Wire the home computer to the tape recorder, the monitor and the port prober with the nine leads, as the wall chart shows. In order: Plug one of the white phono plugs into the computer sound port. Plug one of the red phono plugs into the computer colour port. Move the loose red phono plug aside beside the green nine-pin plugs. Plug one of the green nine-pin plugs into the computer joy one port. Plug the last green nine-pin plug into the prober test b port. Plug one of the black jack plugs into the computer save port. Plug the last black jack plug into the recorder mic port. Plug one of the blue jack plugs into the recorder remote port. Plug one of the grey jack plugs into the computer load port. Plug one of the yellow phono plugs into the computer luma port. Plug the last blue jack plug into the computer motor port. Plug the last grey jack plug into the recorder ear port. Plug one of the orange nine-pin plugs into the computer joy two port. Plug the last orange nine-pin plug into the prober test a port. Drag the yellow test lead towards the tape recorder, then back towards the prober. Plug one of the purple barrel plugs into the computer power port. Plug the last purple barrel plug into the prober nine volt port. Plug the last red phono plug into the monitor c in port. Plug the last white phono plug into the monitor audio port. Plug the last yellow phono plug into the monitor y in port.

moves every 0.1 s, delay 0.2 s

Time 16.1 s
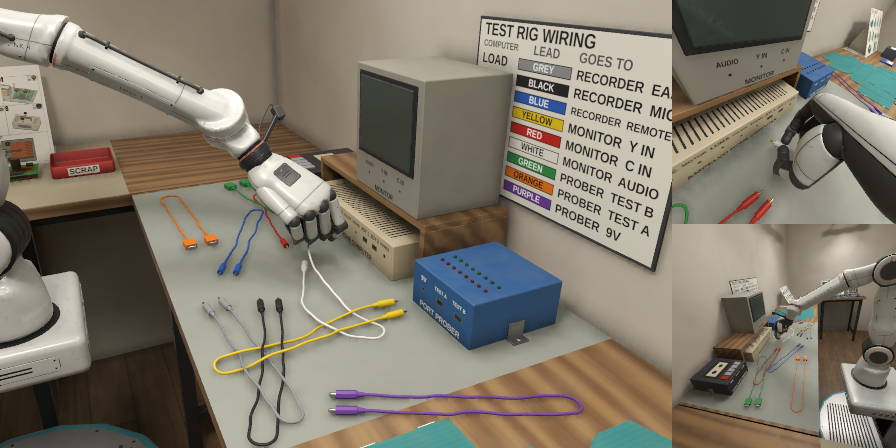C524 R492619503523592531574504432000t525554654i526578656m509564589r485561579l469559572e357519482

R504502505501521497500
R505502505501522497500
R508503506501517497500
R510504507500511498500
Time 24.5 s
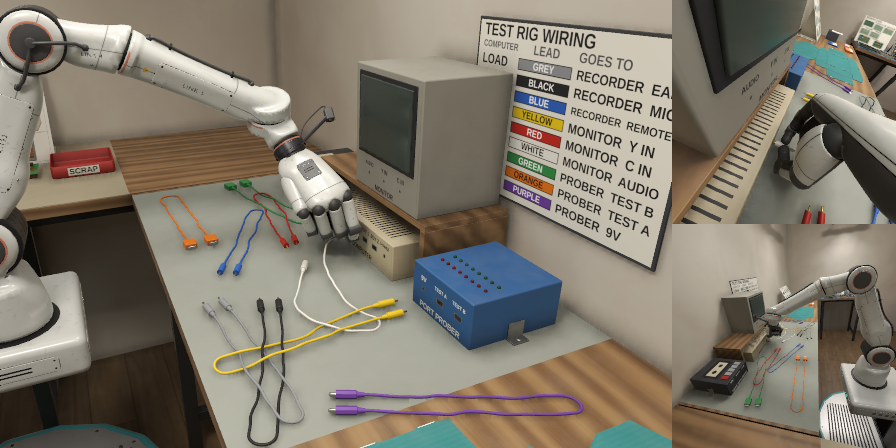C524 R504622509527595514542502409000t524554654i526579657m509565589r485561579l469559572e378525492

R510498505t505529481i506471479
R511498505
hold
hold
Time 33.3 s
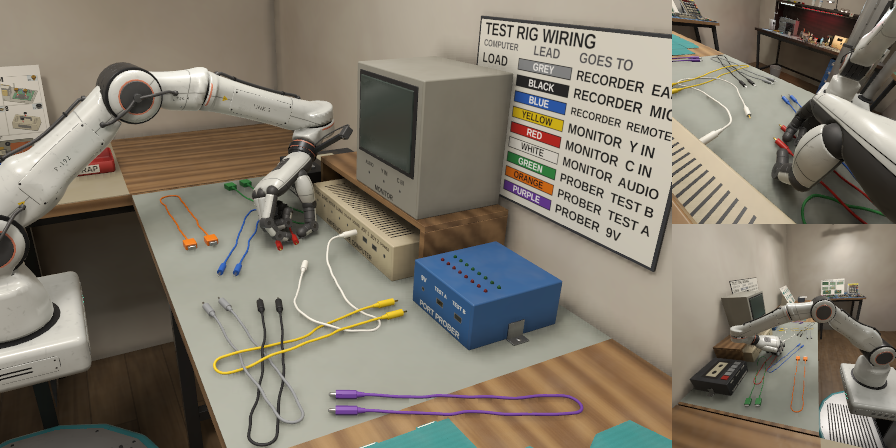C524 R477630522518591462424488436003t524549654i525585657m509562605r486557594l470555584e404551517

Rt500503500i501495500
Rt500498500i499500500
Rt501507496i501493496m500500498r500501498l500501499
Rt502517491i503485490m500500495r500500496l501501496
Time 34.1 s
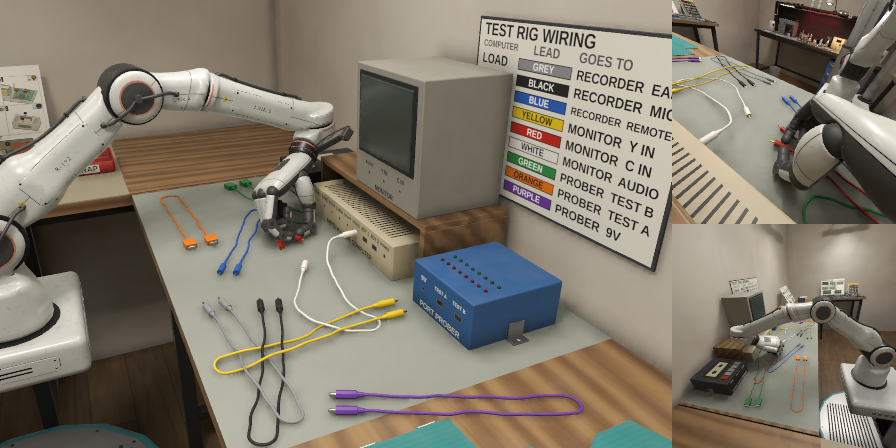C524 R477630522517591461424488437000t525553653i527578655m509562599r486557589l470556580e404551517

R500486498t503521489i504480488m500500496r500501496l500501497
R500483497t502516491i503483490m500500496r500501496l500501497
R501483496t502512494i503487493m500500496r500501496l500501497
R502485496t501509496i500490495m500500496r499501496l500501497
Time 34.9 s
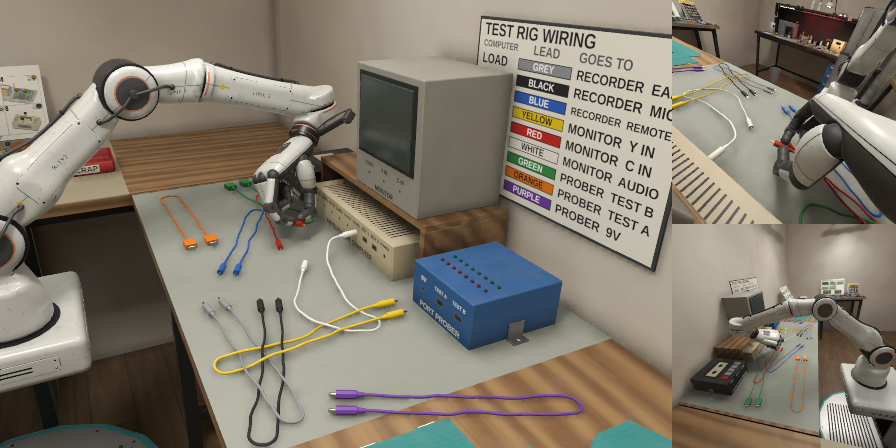C524 R478620520517591462424488437000t525553654i527578656m509563589r486559580l469560572e403549515

hold
hold
R503497498499499500500
R507494497499496501500
R507494497497488502500
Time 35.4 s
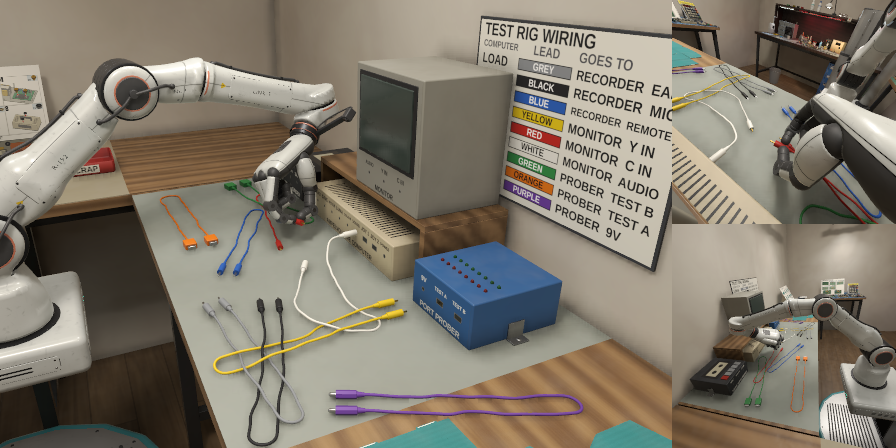C524 R478620520517591462424488436000t524553654i526578656m509564589r486561579l469560572e403549515

R505495496494480503500
R503494495493475504500t502511495i502490494
R503494493493472505500t503514493i503487492
R503496492494471505500t503516492i503485491
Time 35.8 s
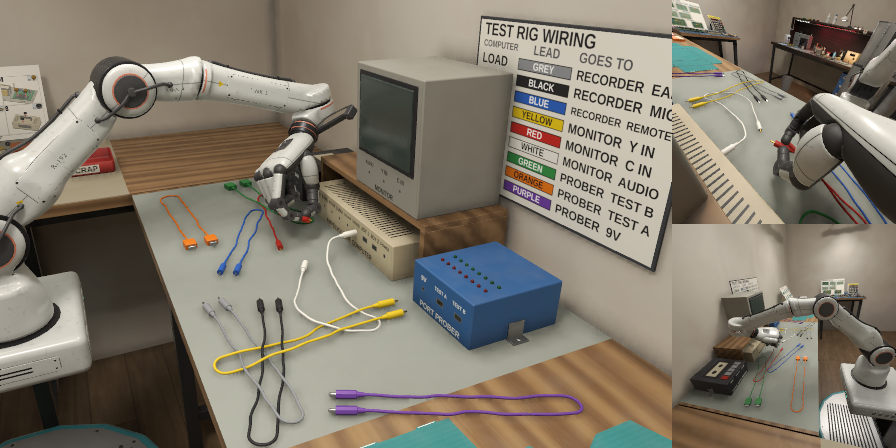C524 R481618519521589461436482425000t524553654i526578656m509564589r486561579l469560572e401547516

R504498490496471504500t503518490i503483489
R504500490498473503500t503521488i504481487
R504502490500473503500t503523487i504479486
R504504491502475502500
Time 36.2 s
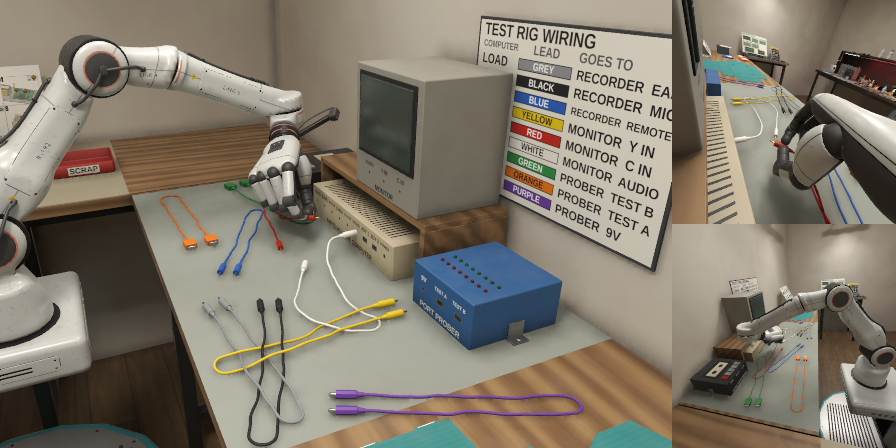C524 R484617515532588465478471407000t525553654i528578656m509564589r486561579l469560572e387534510

R505504492504476501500
R506504494507478500500
R507503496508479500500
R507502498509482499500
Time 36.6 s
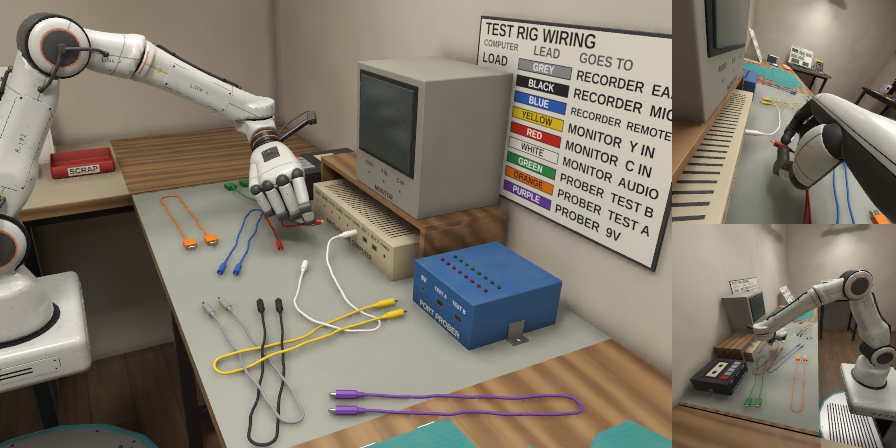C524 R487619513539590482515475404000t525553654i527578656m509564589r486561579l469560572e375525500

R507502499509485498500
R508502501507490498500
R510502503504494499500
R511502504502497500500
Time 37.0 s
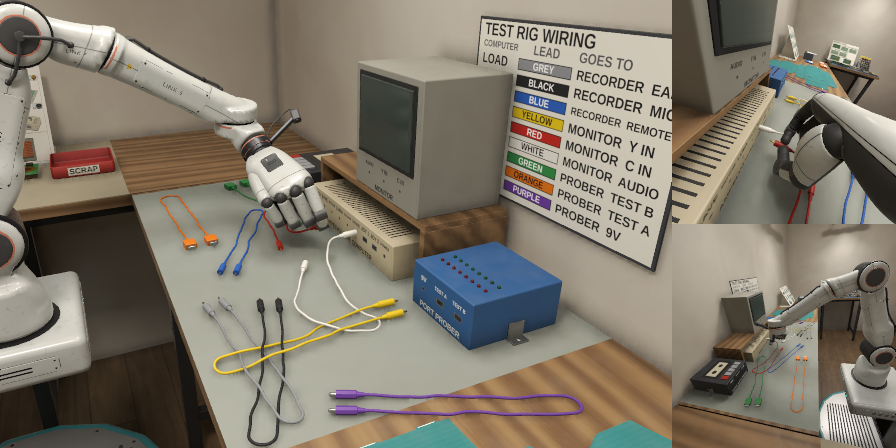C524 R491620514543590503537485408000t525553654i527578656m509564589r486561579l469560572e368522493

R510502504t504521488i504480487
R506501502t503517491i503484490m500501499r499502499l500500499
Rt502513494i502488493m500501497r499502498l500501498
Rt502509495i502491495m500500498l500500499
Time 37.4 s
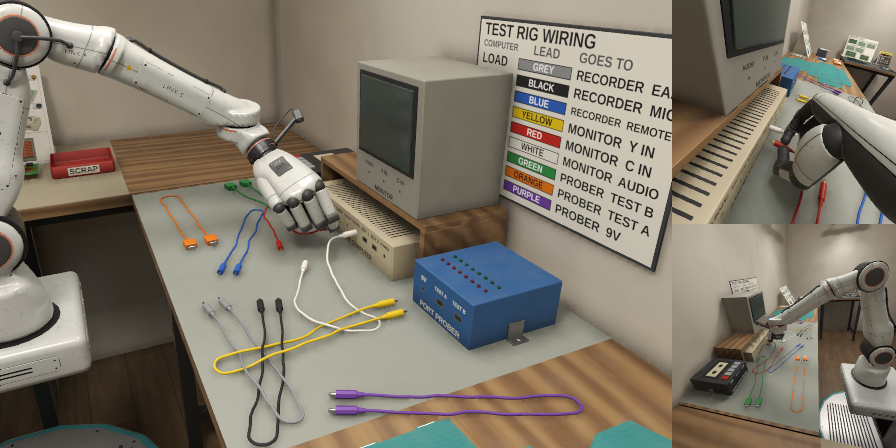C524 R496622516542590507541488410000t525553654i526578656m509564589r486561579l469560572e371523494

Rm500499500l501500501
Rm500499502r500500501
hold
hold
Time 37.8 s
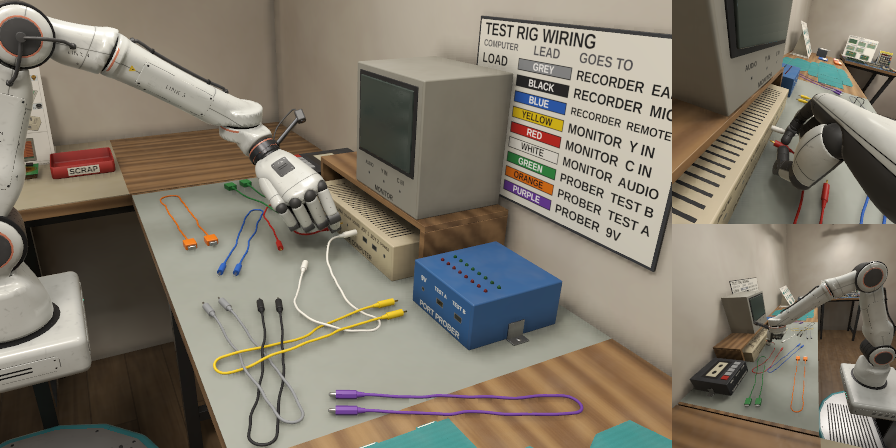C524 R496622516543590507541488410000t525553654i526578656m509564587r485562578l468560571e371523494

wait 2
R501499500497500504500
R502499501494500509500
R502499502493500510500t502511495i502490494r500499500l501499501
R502499501494500509500t501510495i501491495
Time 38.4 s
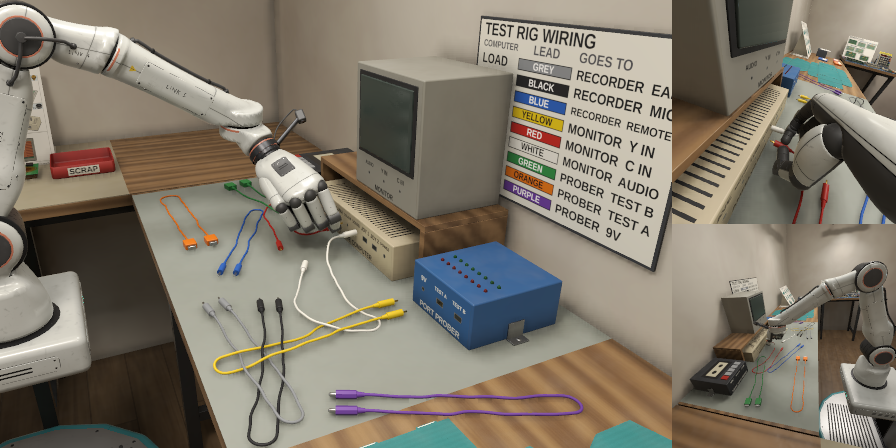C524 R496621516539592504542487410000t525553654i526578656m509564588r485562579l469560571e373524495

R502499501496500505500
R502500501
R501500500i502491495
hold
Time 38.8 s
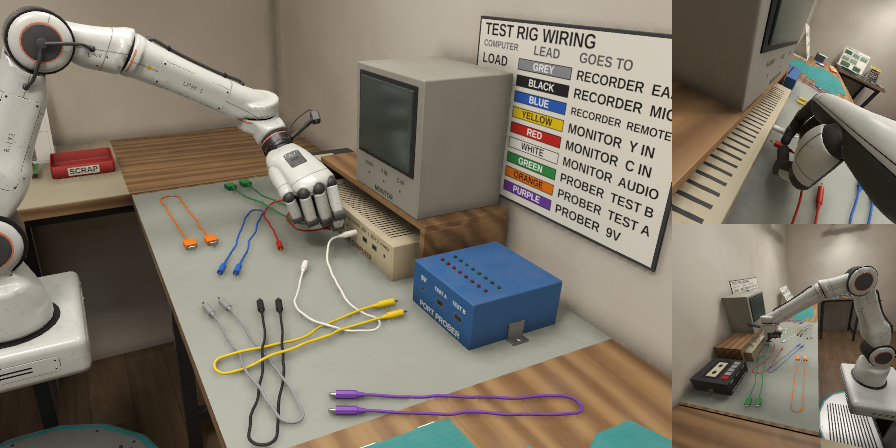C524 R497622516529596497543485411000t525553654i526578656m509564588r486561579l469559572e377526498

hold
hold
hold
hold
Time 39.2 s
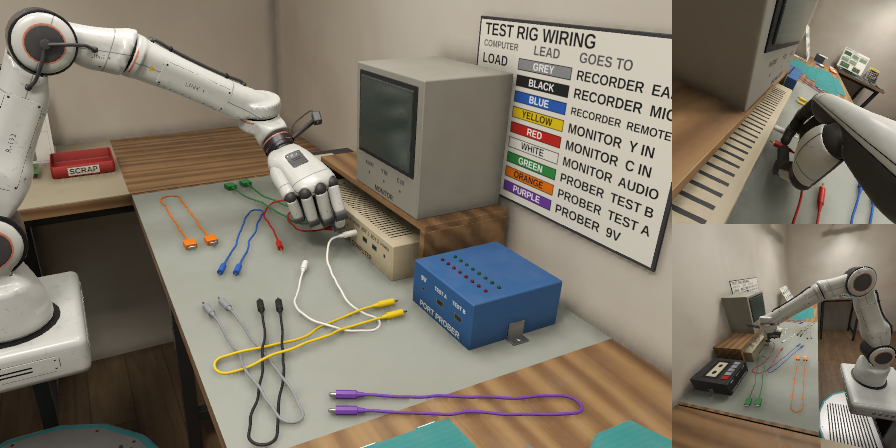C524 R497622516529596497543484411000t525553654i527578656m509564588r486561579l469559572e377526498

hold
R500499500
R501499501
R502499501
R502499500
R502499500
R502499501t502511495i502489494
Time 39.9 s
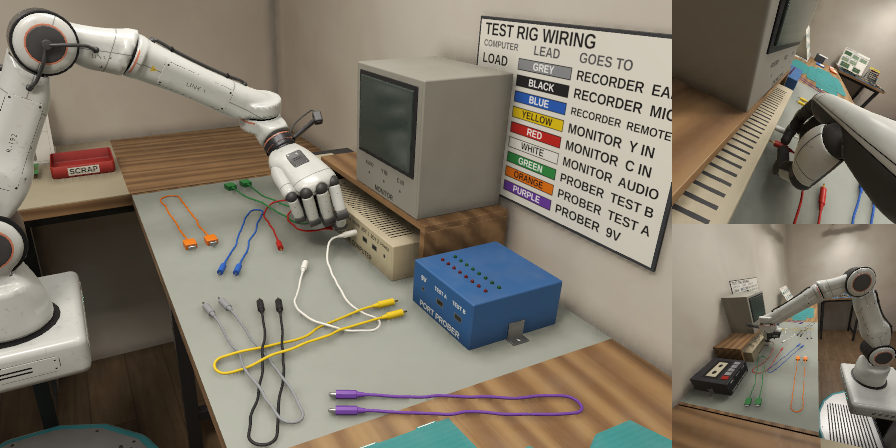C524 R498622517529596497543484411000t525553654i527578656m509564588r486561579l469559572e378526498

R503499501t502509495i502491494
R503499501t502512494i502488493
Rt503515493i503486492m500500501
Rt503517491i503484490
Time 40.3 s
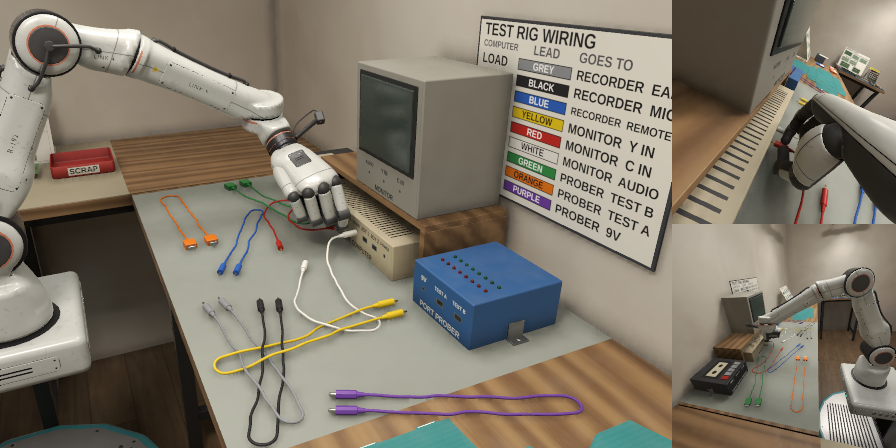C524 R499622517529596497543485411000t525553654i527578656m509564588r486561579l469559572e379527498

Rt504519490i503481488
Rt504521488i501478485
Rt505522487i503478485
hold
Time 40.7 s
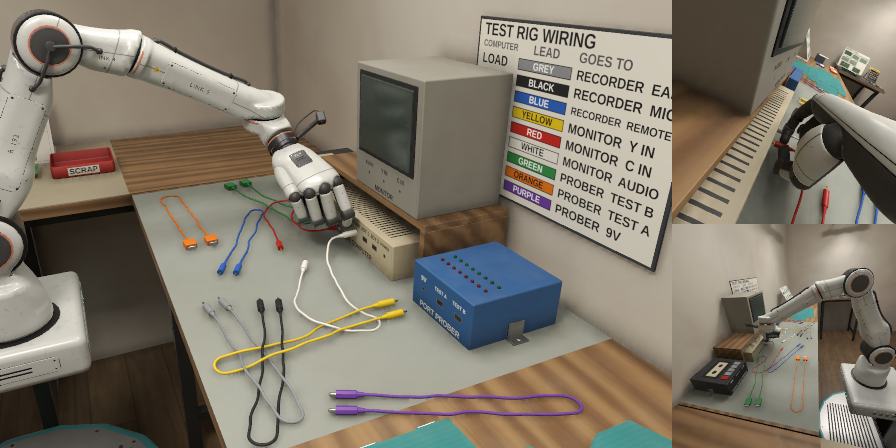C524 R499622517529596497543485411000t524554654i528578657m509564589r486561579l469559572e379527498

Rt505525485i505475483
R501499501t506528483i506473481
R502499502501501500500t506528482i506473480
R504499502
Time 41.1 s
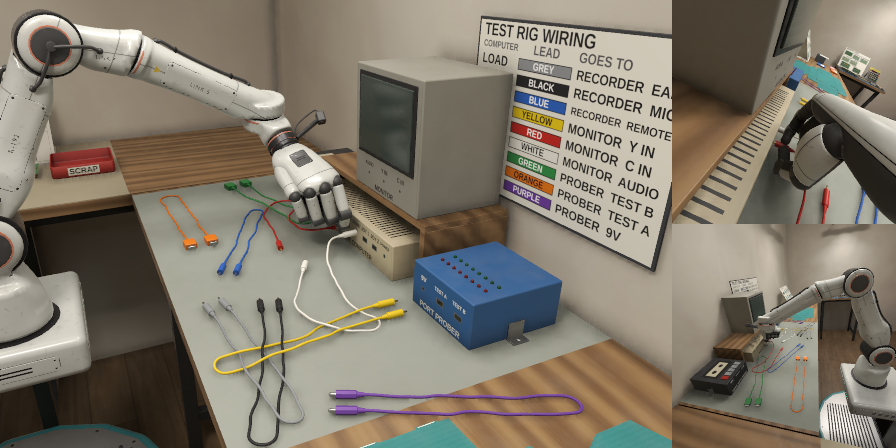C524 R499622517529596497543484411000t524554654i527578656m509564589r486561579l469559572e379527499

R506498502500500500500
R507498503
R508498504
R509498505
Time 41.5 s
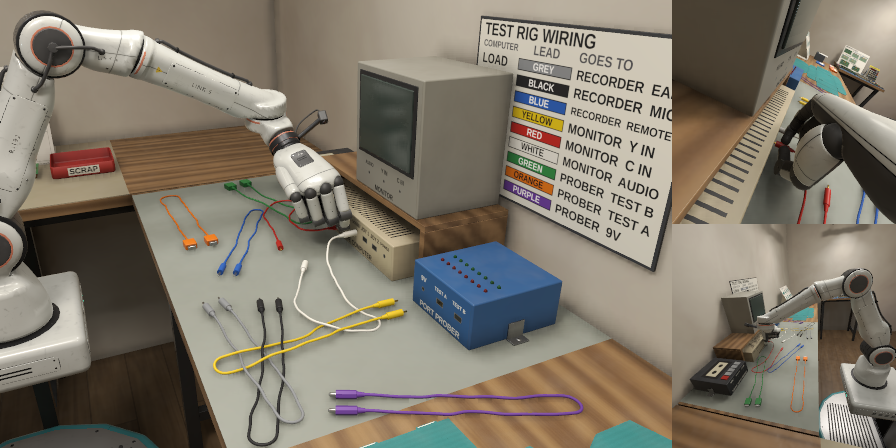C524 R500622517529596498542485410000t523554654i526578656m509564589r486561579l469559572e380527499

R510498505
R508498504
hold
hold
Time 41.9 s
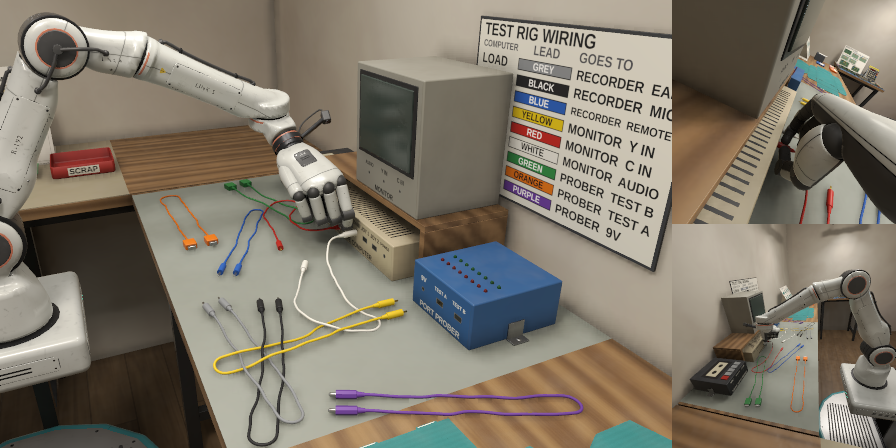C524 R501622518529596497541485410000t522554654i526578656m509564589r486561579l469559572e382528500

R503498501t503515492i503485491
R500499499t501500500i500499500
R500499499t500499500i500501500
R499500499t500498500i500502500
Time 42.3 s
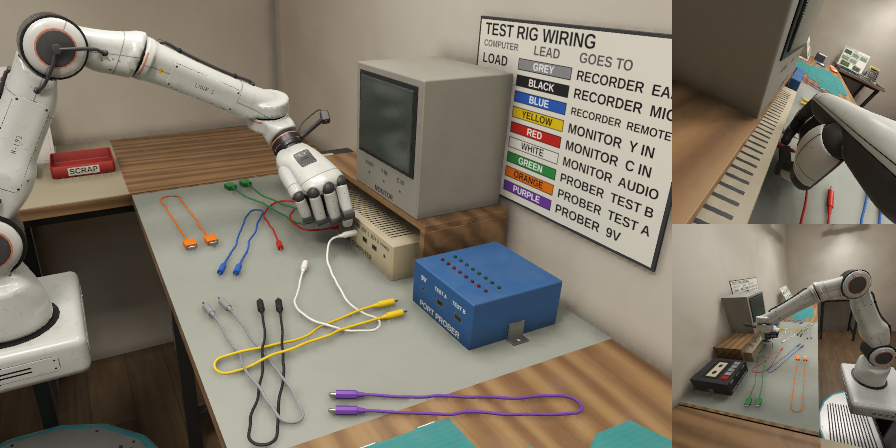C524 R501622518529596498542485410000t522554654i526578656m509564589r486561579l469559572e381528500

R496501498501500500500t500498500i500502500
R492500496503500498500t500497500i499503500
R490500495503500497500t500497500
R489499495503500496500t500499500i500502500
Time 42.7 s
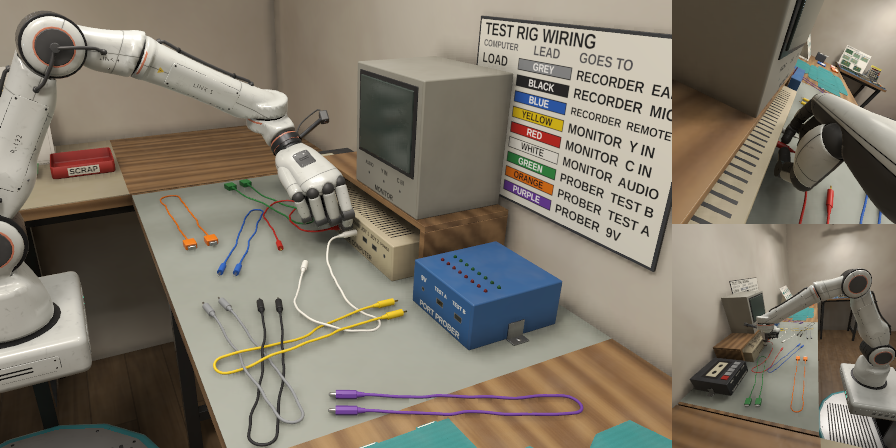C524 R500622518530595499542486410001t522551654i526582657m509564589r486561579l469559572e379527498

R490500496503500497500t501500500m500499506r500498505l501498505
R490499496503500497500t502500500i500501500m500498509r500498506l500499505
Rm500498510r500499504l501496505
R497499499501500500500t501500501m500499507r500496505l501498506
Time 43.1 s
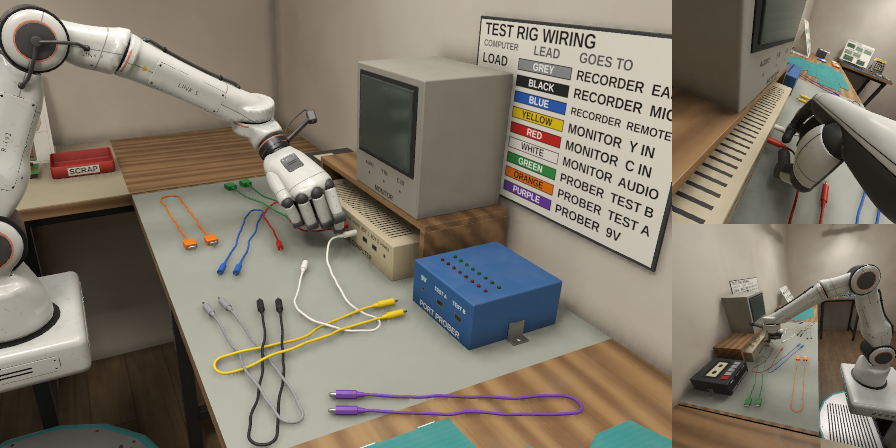C524 R496622516535594504541488410002t523550654i526584657m509562595r486559584l469558576e374524495

Rm500500506r500497505l500500504
Rm500500503r500498505l500501504
R500499499m500501503
Rr500500503l501500502
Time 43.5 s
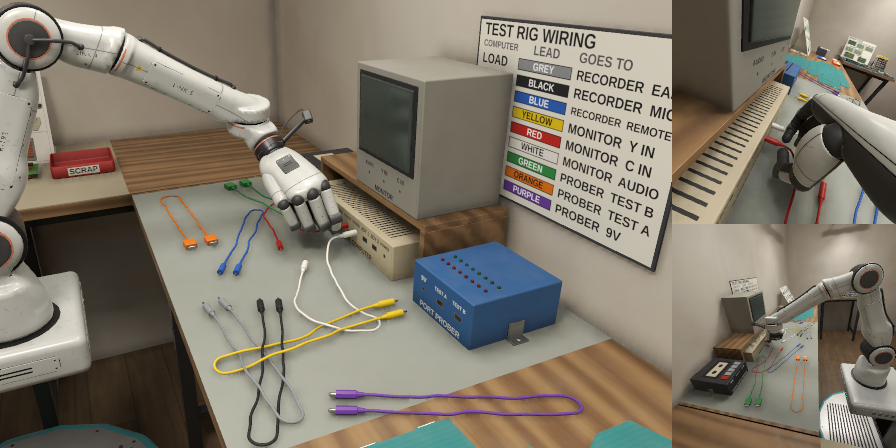C524 R495622516535593504541489410002t524549655i526584657m509561603r486556590l469556582e373524495

R499498499t501497500i500502500r500501502
R496491499r500501502l501499501
R493484499500502500500l501499501
R489480500501507499500
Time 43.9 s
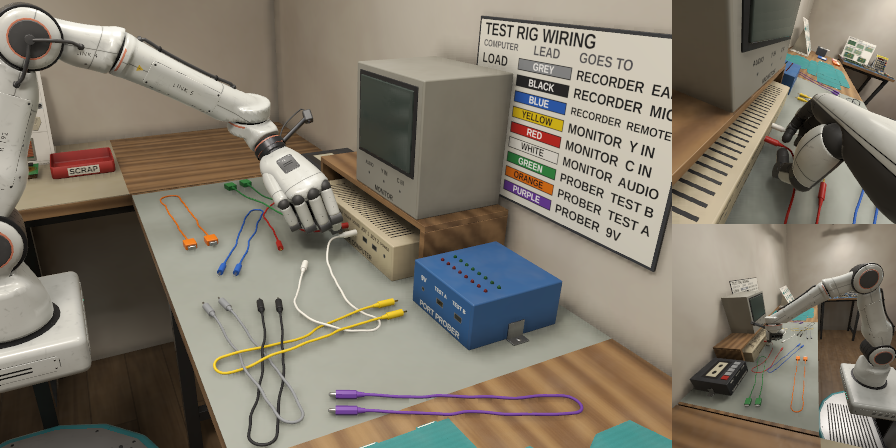C524 R495621516535594504541489410005t524547655i526586657m509562605r486556593l470556584e372523495

R485481502501514500500
R482486505502521500500
R480492507503526500500
R479497509503529501500
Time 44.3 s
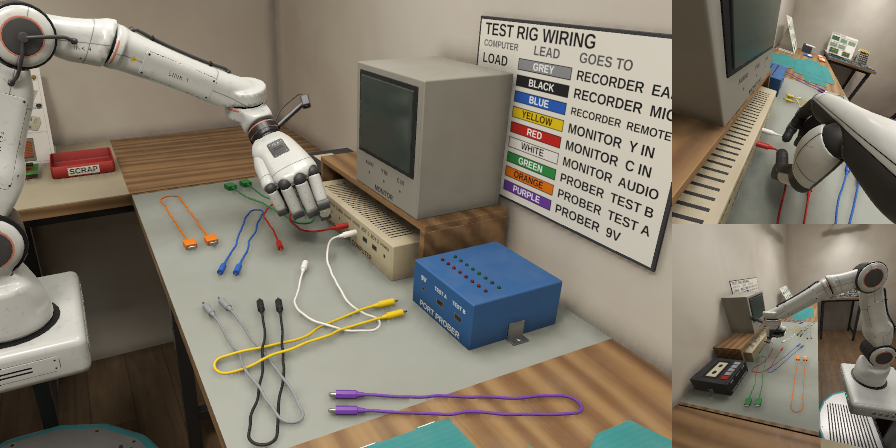C524 R489613517537593499523490403006t525547655i526586657m509562605r486557594l470555585e371523496

R479499510503530501500
R478502510503530501500
R478503509503530501500
R479503509503530501500
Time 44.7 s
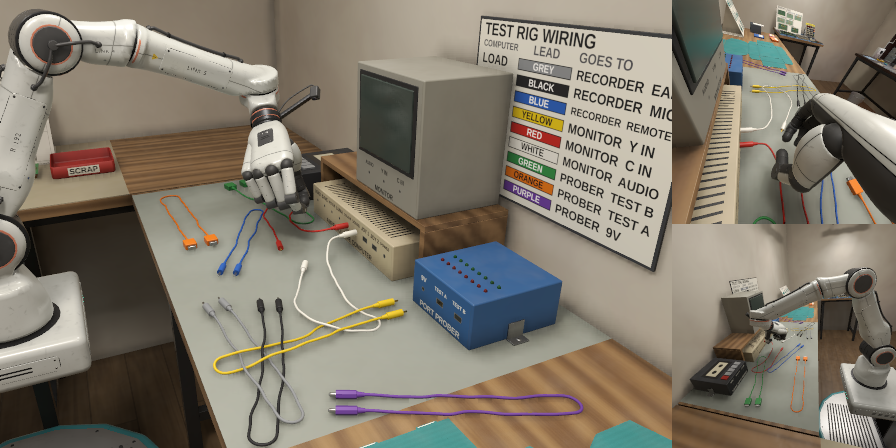C524 R481612520535593489485494401006t525547655i526586657m509562605r486557594l470555585e377527502

R479504508503530501500
R479505507503530501500
R480506507503530501500
R483509506503528501500
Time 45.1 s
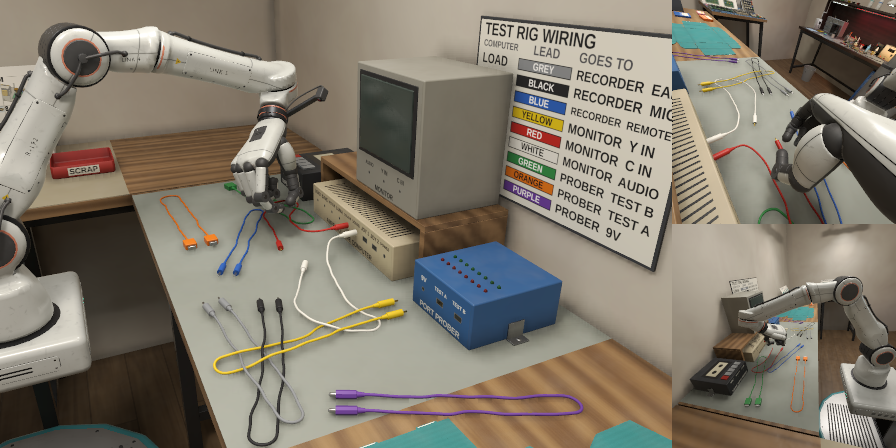C524 R471614524526594478439498421006t525547655i526586657m509562605r486557594l470555585e387534509

R487512503503524501500
R492513499502519501500
R497513496502513500500
R500513495
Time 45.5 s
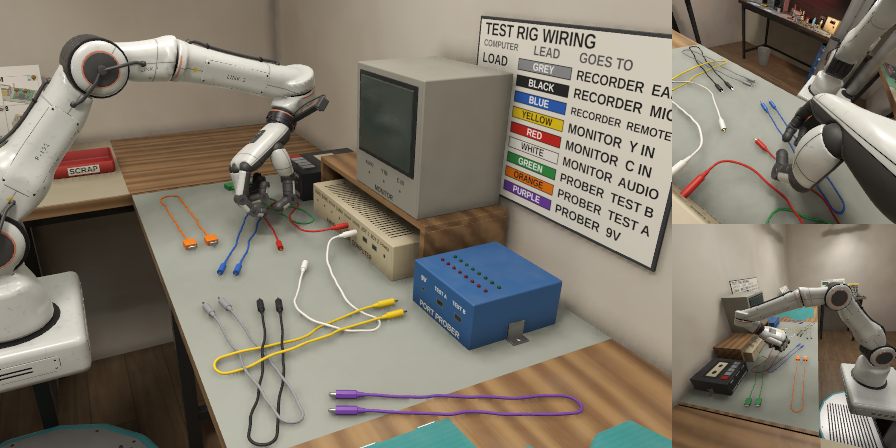C524 R464618526517595473415500447006t525547655i526586657m509562605r486557594l470555585e394539510

R501511495
R500506497
hold
hold
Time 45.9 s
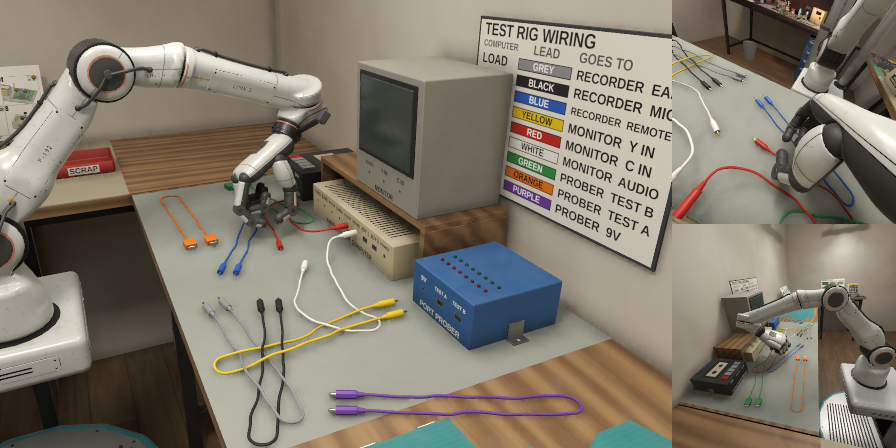C524 R465623524516595473412501452006t525547655i526586657m509562605r486557594l470555585e395540509

R500499499
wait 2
R503501493
R506503486500501500500
R509506482
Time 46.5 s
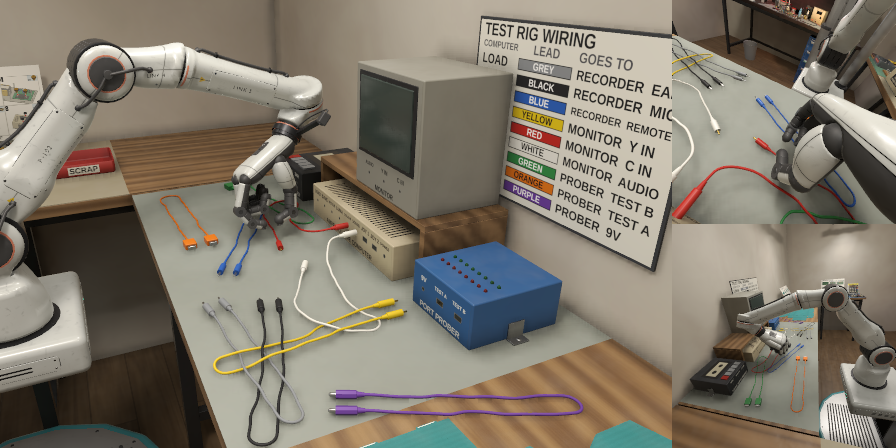C524 R465623523516595474412501452006t525547655i526586657m509562605r486557594l470555585e396540509

R509508483
R506511487
R503512492
R501510496
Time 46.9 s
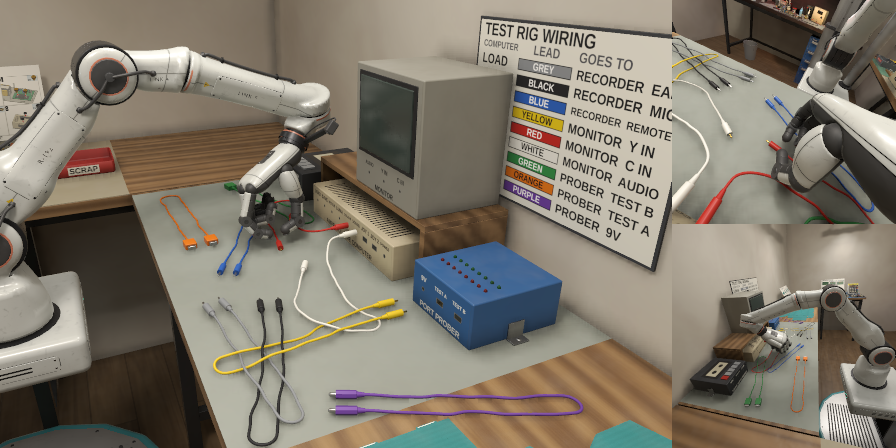C524 R469627517515595473412501453006t525547655i526586657m509562605r486557594l470555585e398540507

R501507497500500500500
hold
hold
hold
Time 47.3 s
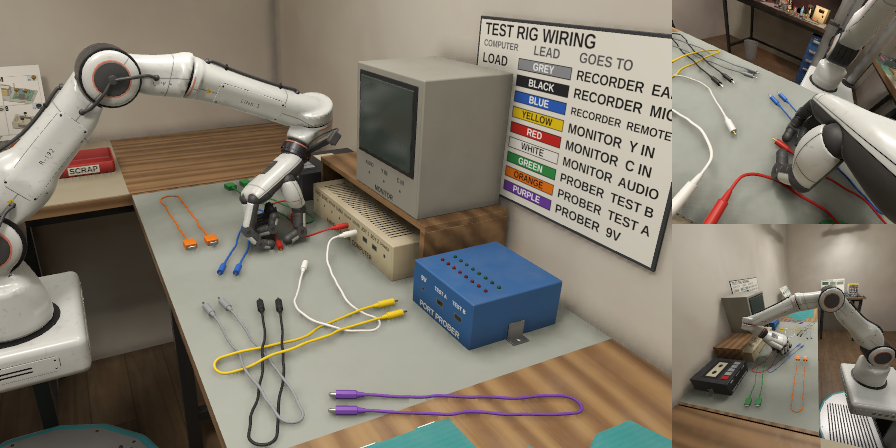C524 R470631515515595473412501453006t525547654i526586657m509562605r486557594l470555585e399541507

Ri499501500
Rt500504500i500497500
Rt500506500i500495500
hold
Rt500503500i501495500
Rt500498500i500499500
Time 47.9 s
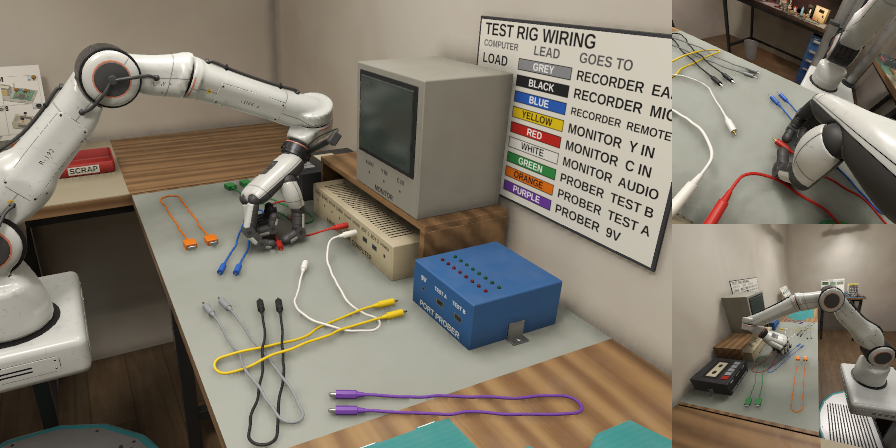C524 R470631515515595473412501453000t525552655i525583657m509562605r486557594l470555585e399541507

Rt501508496i502491495m500500498r500501498l500500498
Rt502518491i503482490m500500495r500500496l501500496
Rt503524487i504477486r500500496
Rt503520489i504481489m500500495r500500496l501501496
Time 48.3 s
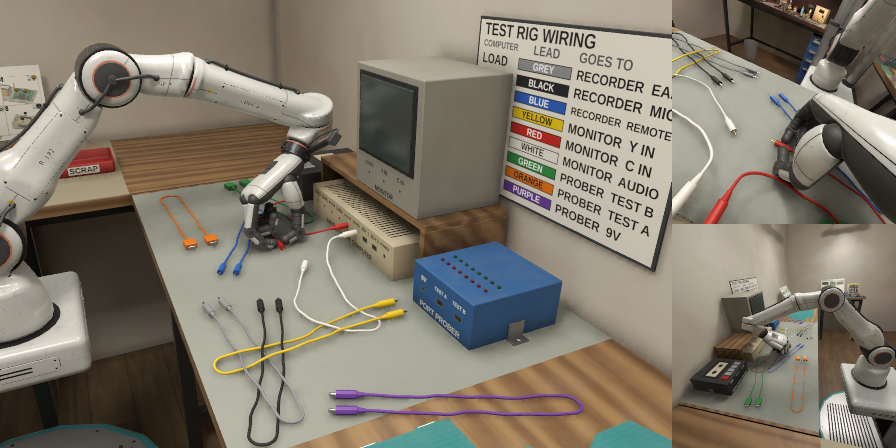C524 R470631515515595473412501453000t525554653i526579655m509562602r486557591l470555582e399541507

R499495500t502517492i503484492m500500496r500500496l501501496
R499490499t502513494i502488494m500500496r500501496
R500486499t501511495i502490495m500500496r500501496l500501497
R501484498i502489495m500500496r500501496l500501497
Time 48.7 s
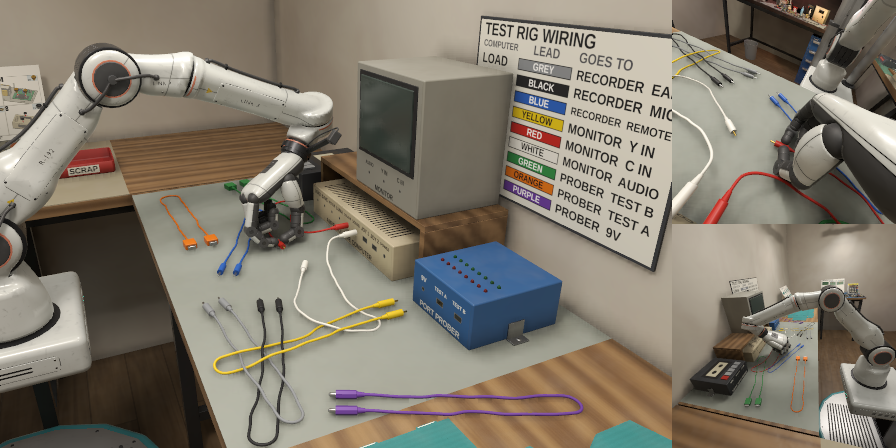C524 R469629516515595473412501453000t524553654i526578656m509562597r486557586l470556578e398541507

R502484497m500500496r499501496l500501497
R503485496i502489494m500500496r499501497l500501497
R502488497t502514493i503487492m500501497r499502498
R501491498t502512495i502489494m500502498r500502498l500501498
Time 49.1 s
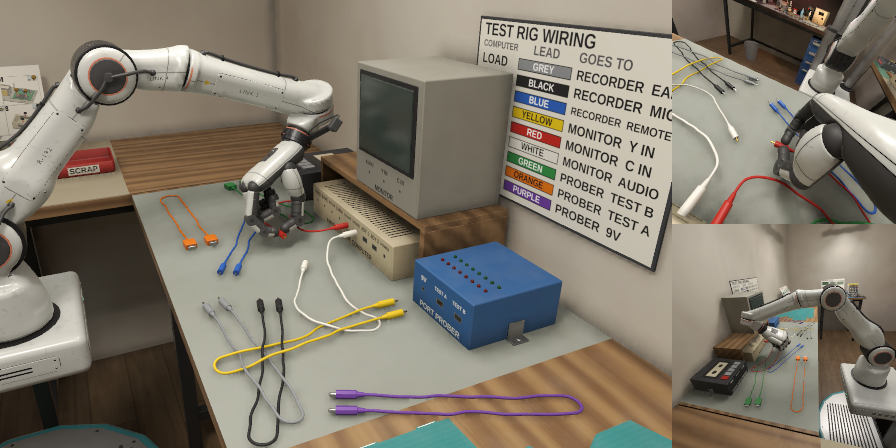C524 R470623515515595474412501453000t524553654i526578657m509562592r486558582l470558574e398540506

Rl500501499
R500499499r500502499
hold
hold
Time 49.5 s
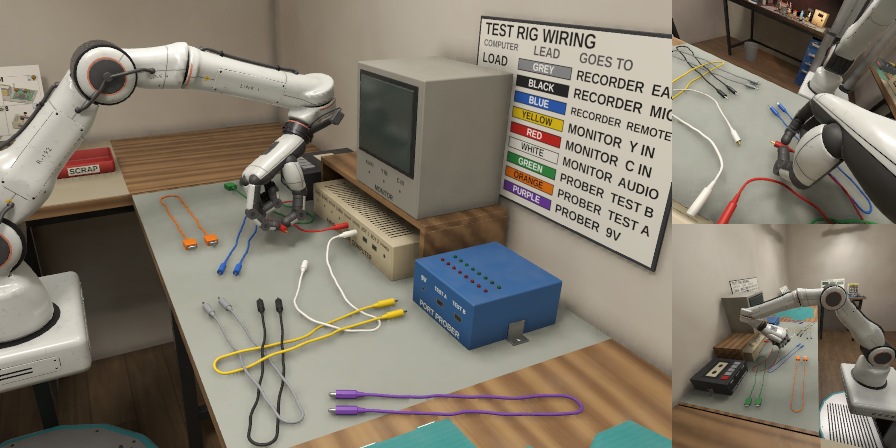C524 R471620514515595473412501453000t524554655i526578657m509564589r486560580l469559572e398540506

hold
R494498506500494500500
R487496514499488501500
R478493524499480501500t502514493i503487493
R472493531499474500500t502517491i503484491
